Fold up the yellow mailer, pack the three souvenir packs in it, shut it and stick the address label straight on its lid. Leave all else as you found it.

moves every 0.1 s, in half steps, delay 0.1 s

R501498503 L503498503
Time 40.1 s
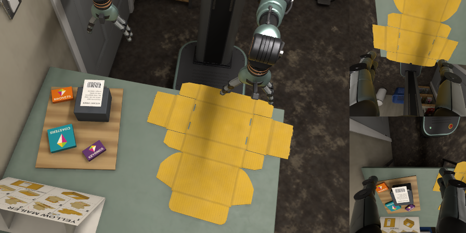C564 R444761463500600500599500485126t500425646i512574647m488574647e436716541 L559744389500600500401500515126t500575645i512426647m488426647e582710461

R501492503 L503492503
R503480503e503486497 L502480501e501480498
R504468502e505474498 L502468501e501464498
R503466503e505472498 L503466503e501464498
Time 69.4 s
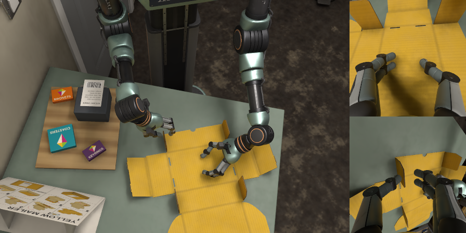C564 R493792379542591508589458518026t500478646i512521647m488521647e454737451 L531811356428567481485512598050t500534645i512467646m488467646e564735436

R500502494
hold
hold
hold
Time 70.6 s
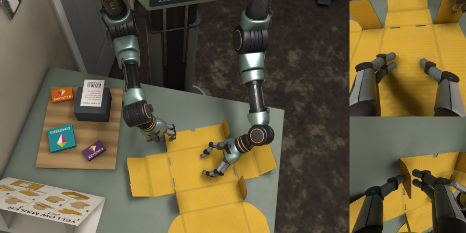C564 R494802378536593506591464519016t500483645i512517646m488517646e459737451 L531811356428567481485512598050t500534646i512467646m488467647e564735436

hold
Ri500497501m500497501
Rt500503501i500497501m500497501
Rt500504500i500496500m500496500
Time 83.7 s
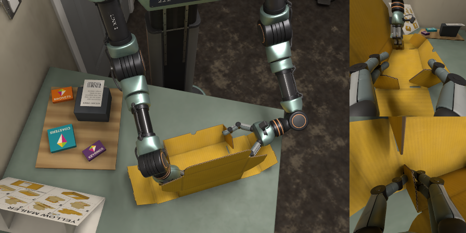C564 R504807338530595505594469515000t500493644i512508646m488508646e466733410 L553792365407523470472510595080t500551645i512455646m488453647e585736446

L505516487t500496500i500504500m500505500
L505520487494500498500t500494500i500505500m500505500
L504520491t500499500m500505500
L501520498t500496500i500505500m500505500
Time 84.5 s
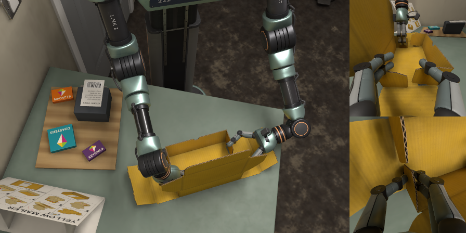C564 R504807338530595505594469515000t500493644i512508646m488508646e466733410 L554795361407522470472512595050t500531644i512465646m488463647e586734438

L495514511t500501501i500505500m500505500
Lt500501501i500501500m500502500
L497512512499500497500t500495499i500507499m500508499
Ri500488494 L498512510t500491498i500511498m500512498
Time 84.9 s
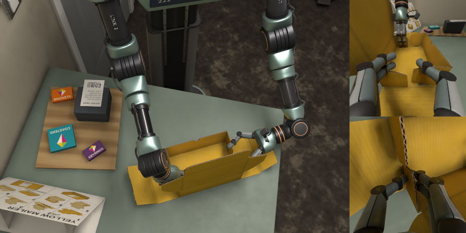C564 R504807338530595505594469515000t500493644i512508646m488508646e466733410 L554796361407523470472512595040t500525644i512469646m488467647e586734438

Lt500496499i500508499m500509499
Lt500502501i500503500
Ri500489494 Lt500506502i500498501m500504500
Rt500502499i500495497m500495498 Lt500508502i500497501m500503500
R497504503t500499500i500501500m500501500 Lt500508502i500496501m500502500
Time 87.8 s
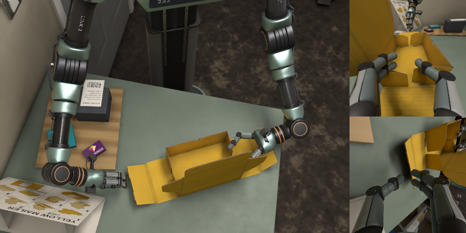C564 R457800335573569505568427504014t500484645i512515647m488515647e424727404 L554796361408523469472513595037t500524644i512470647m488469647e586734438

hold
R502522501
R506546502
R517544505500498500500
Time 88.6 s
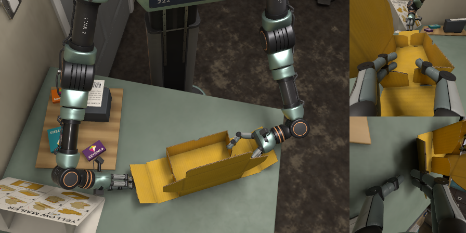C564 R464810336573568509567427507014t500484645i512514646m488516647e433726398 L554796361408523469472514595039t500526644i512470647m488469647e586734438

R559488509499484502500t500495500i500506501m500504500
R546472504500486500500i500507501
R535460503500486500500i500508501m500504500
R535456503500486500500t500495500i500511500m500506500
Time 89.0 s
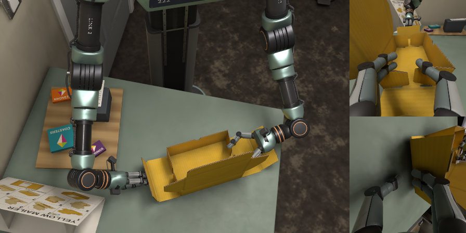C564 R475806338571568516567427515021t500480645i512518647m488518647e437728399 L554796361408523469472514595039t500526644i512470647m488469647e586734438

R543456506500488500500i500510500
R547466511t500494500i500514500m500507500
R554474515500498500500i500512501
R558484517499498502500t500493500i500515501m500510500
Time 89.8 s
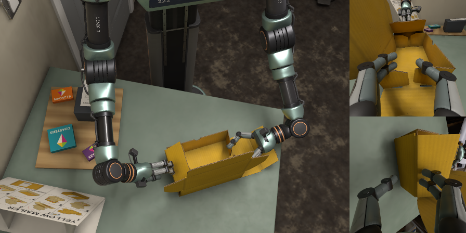C564 R496796343566573520569431521052t500467645i512540647m488532646e449734408 L554796361408523469472514595039t500526644i512470647m488469647e586734438

R547520517491500529500t500501500i500496500m500501501
R529520509492500525500t500501500i500499500m500499501
R513518505494500519500t500506499i500497500m500494500
R503518503496500516500m500495500
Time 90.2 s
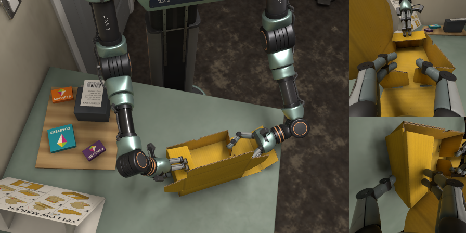C564 R504800345552584516580445524054t500466645i512540646m488536646e458735413 L554796361408523469472514595039t500526644i512470647m488469647e586734438

R499518502497500512500t500506499i500497500m500494500
R499520502498500510500t500504500i500496500m500494500
R499518502496500509500t500504500i500496500
R497518501497500507500t500503500i500496500m500495500
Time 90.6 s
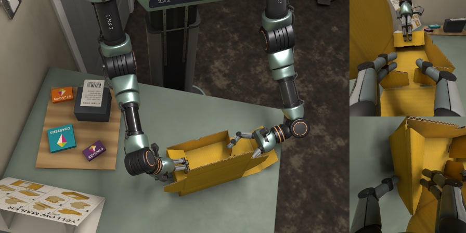C564 R504804345545588514584453526045t500473644i512537647m488532646e461735413 L554796361408523469472514595039t500526644i512470647m488470647e586734438

R496516498500500506500t500504500i500496500m500494500
R496516498500500506500t500505499i500495499m500493499
R496514500t500506499i500495499m500492499
R494510500498500504500t500506499i500494499m500491499
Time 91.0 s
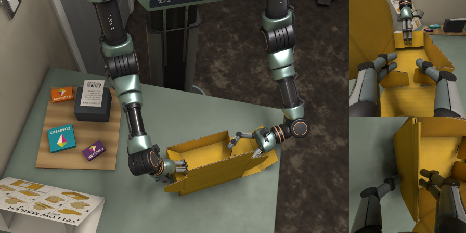C564 R503807345541590513586457526036t500478644i512532646m488529646e462735412 L554796361408523469472514595039t500526644i512470647m488470647e586734438

R492510499t500506499i500494500m500490499
R490508498t500506499i500494500m500489499
R488506497t500506498i500494499m500488498
R490506498t500506499i500492499m500487498
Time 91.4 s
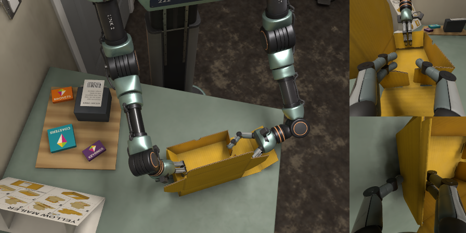C564 R502809345540591513587458526026t500484643i512528646m488527646e461735412 L554796361408523469472514595039t500525644i512470647m488470647e586734438

Rt500506498i500491498m500485497
Ri500491498m500485497
Rt500507498i500491498m500485497
Rt500508498i500491498m500485496
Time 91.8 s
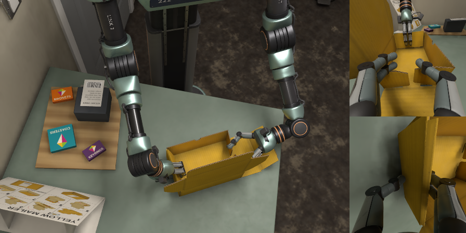C564 R502809345540591513587458526019t500487642i512523645m488523646e461735412 L554796361408523469472514595039t500525644i512470647m488470647e586734438

Rt500508497i500491498m500485496
Rt500509497i500491498m500485496
Rt500510496i500490497m500484495
R497500501t500511495
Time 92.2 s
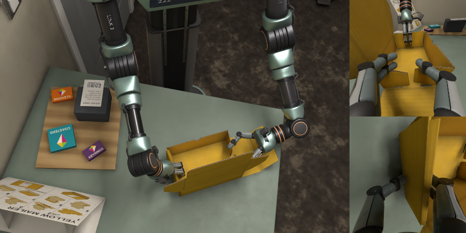C564 R502809345540591513587458526013t500490642i512520645m488519646e461735412 L554796361408523469472514595039t500525644i512470647m488470647e586734438

Rt500512495i500490497m500484495
Rt500512495
R497502501501500498500t500513494i500491497m500485495
R496510500t500514494i500491497m500485495
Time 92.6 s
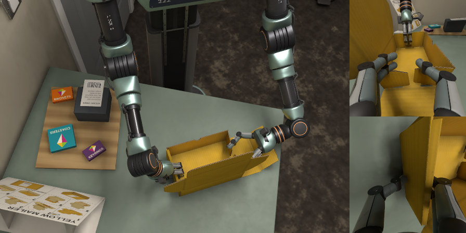C564 R501810345540591513587458526007t500492642i512516644m488515645e461735412 L554796361408523469472514595039t500525644i512470647m488470647e586734438

R492516499502500496500t500514493i500490496m500484494
R491522501502500496500t500513494i500489497m500483494
R491528501502500496500i500487496m500481493
R489536500t500513493i500486495
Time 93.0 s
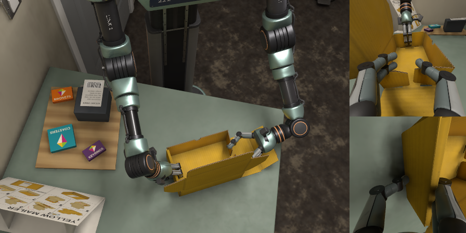C564 R501811344542590513586456527004t500496640i512517644m488516645e459734410 L554796361408523469472514595038t500525644i512470647m488469647e586734438

R489538500
R489538500t500514493i500485494m500479492
hold
Rt500514493i500483494m500477492
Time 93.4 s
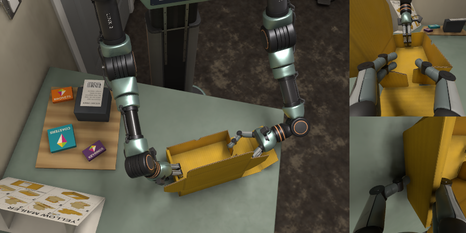C564 R501811344542590512586456527003t500497639i512517644m488517645e459734409 L554795362408523469472514595038t500524644i512470647m488469647e586734438

hold
R488536502t500515492i500482493m500476491
R486538503506502496500
R482542501t500516491i500480493m500475490
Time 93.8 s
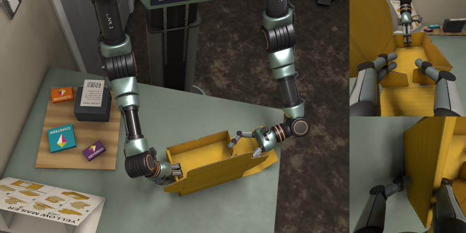C564 R501811344542590512586456527003t500498639i512518644m488517645e459734409 L554795362408523469472514595038t500524644i512470647m488469647e586734438

R478544502507502494500
R473546502
R473546502
hold
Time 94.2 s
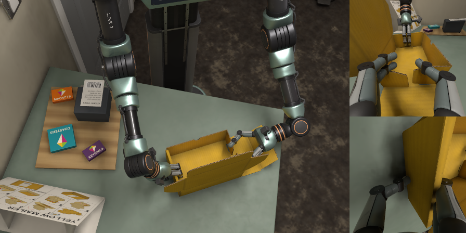C564 R500812344543590512586456526003t500498638i512518644m488518645e459734409 L555795363408523469472514595038t500525644i512470647m488469647e586734438

hold
hold
hold
hold
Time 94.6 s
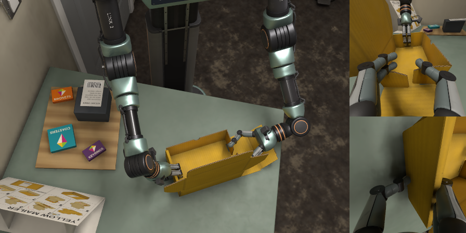C564 R500812344542590512586456526002t500498638i512518644m488518645e459734409 L555795363408523469472514595038t500525644i512470647m488469647e586734438

R477546504 L494512500497498497500
R478546506 L494514500493496495500
L494514498497496497500
hold
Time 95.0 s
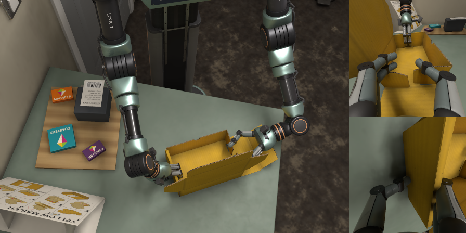C564 R500812344542590511586457526002t500499638i512518644m488518645e459734409 L554795362408523467470517594038t500525644i512470647m488470647e585734440

L496514500t500506502
Lt500507502
R478544506 L494512500t500509502
R483538506507500499500 L484508496501502498500t500511502
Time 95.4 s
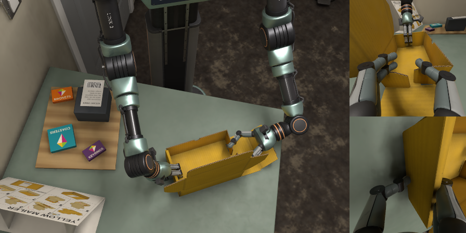C564 R500812344542590511586457526002t500498638i512518644m488518645e459734409 L554795362409523466470517594038t500525644i512470647m488470647e585735440

R486528507506500502500 L477498493500506500500t500514502i500498500m500498500
R493520508505500504500 L481478494502504501500t500515501i500497500m500497500
R498512510502500505500 L494458498499502497500i500499500m500498500
L519464508486510488500t500504500
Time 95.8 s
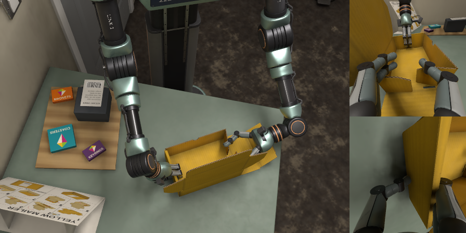C564 R500812344538592512588460526002t500499638i512518645m488519645e461735412 L551792361408523469472516595052t500538646i512468647m488468647e584736444

R498512510 L536482512470520479500t500497500i500502500m500502500
L545494512461526473500
L549498511458528470500t500491499i500504500m500505500
L547500512458528470500t500496499m500503500
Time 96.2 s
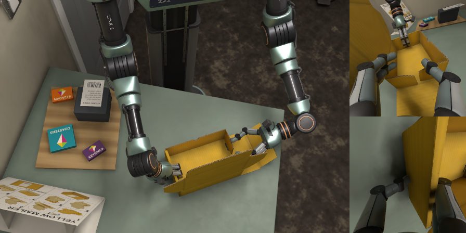C564 R500811344537592511588461526002t500498639i512517645m488518646e461735412 L560789363409533476491541591050t500537646i512470647m488469647e590734444

L546500514458528470500t500488497i500510498m500510498
L549500513459528468500t500495500i500504500m500504500
L549502513457528468500i500504500m500504500
L548502515457530468500t500498501i500501501m500501501
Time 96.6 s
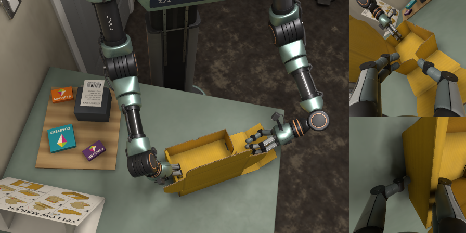C564 R500811344537592511588461526002t500498639i512517645m488518646e461735412 L571789366414548482522566572034t500528644i512476646m488476646e595733446

L548500515457528468500t500496500i500504500m500504500
L546500514458528470500t500496500i500503500m500503500
L548504515458528470500t500496500i500505500m500505500
L556514516464524472500t500496500
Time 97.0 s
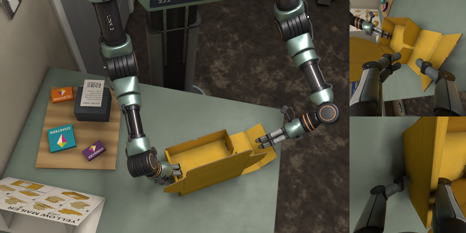C564 R500811344537592511588461526002t500498639i512517645m488518646e461735412 L582790369423562483551576541028t500524645i512479646m488479646e601732452

L565528520469520476500t500496500i500504500m500505500
L565542520482512486500t500496500i500503500
L557548519493504495500t500496500
L533530509t500499500
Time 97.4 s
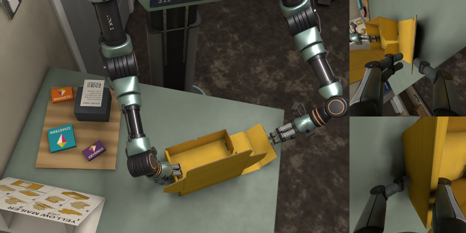C564 R500811344537592511588461526002t500498639i512517645m488518646e461735411 L596797373430568480565573520019t500520645i512483646m488484646e606729452

L509510504t500493498i500506498m500506498
Lt500498500i500501500m500500501
L497498501t500496499i500503499m500503499
Lt500501501i500498501m500497501
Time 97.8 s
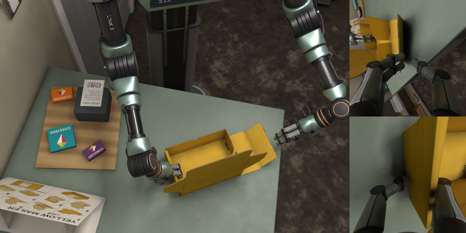C564 R500811344537592511588461526002t500498639i512517645m488518646e461735412 L598800374430568479565573519012t500516644i512486646m488486646e606729451

Lt500501501m500498500
L498498499
hold
hold
L498498499
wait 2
L492506519500496500500
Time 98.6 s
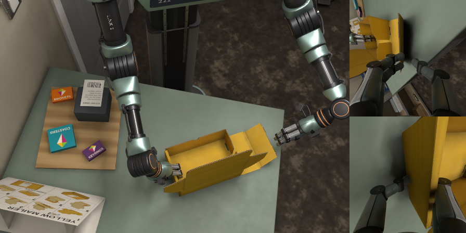C564 R500811344537592511588461526002t500498639i512517645m488518646e461735411 L599800374430568479566573520015t500517645i512485646m488484646e606729451

L488516534500492500500
L488532525500494500500
Rt500517490 L483542504
L466534488
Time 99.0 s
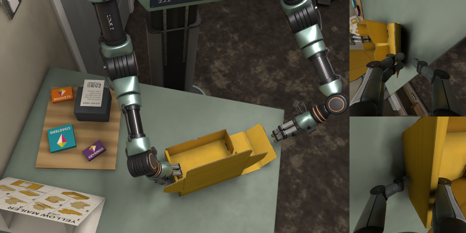C564 R500811344537592511588461526002t500498639i512517645m488518646e461735411 L597805378431568477565573522015t500517645i512485646m488484646e604730455

L451516482
L442504483
L443496486t500504500i500495500m500496500
L454480486m500495500
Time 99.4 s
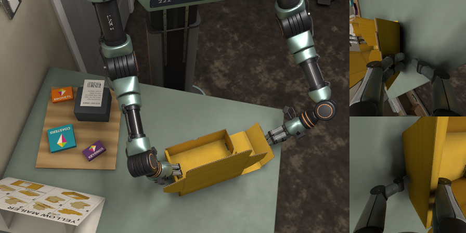C564 R500811344538592511588461526002t500498639i512517645m488518646e461735411 L586809375431568477564573522015t500517645i512485646m488485646e597733453

L464462488t500504500m500494500
L466456488t500505500i500493500m500491500
L461458489i500493501m500491501
L452464485t500507500i500488501m500487501
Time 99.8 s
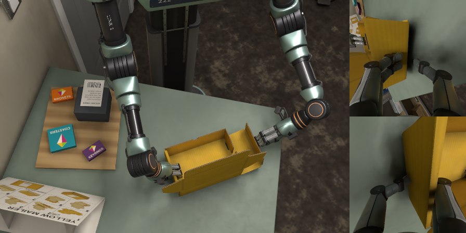C564 R500811344538592512588461526002t500498639i512517645m488518646e460735411 L579801372431569477565573522025t500522645i512481646m488480645e594734457

L447472483500500500500t500504500m500489501
L444482484501500498500t500507500i500486500m500486500
L440490482502500494500m500490500
L441498480504500491500t500507500i500486500m500496500
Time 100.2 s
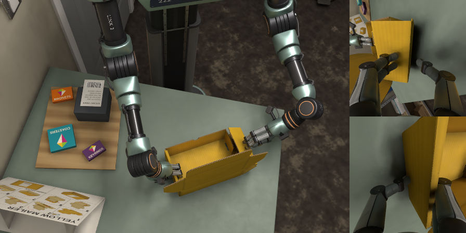C564 R500811344537592511588461526002t500498639i512517645m488518646e461735411 L568796368432569477566572522044t500529646i512469646m488467646e586737456

L441504480504500484500t500506500i500489500
L447512483507500477500m500502500
L454518486509500471500t500499500i500502500m500500501
L471518491508500475500t500498500i500505500
